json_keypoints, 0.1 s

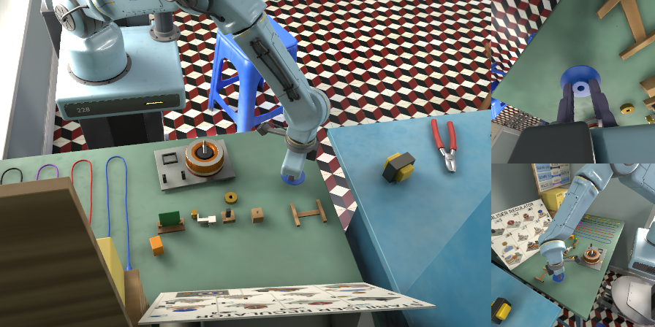R 452 442 45, 1 0 -100, 87 -48 1, 22. Base. Camera 1067 154 875, -61 16 -78, 20 98 5
{"arm": {"points": [451.3, 442.1, 164.9, 434.1, 452.6, 44.7, 470.7, 432.3, 45.0]}, "base": [0.0, 0.0, 0.000]}

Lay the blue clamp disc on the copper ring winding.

{"arm": {"points": [440.8, 418.5, 205.9, 432.9, 423.6, 85.8, 450.4, 413.9, 85.9]}, "base": [-0.2, 0.0, 0.000]}
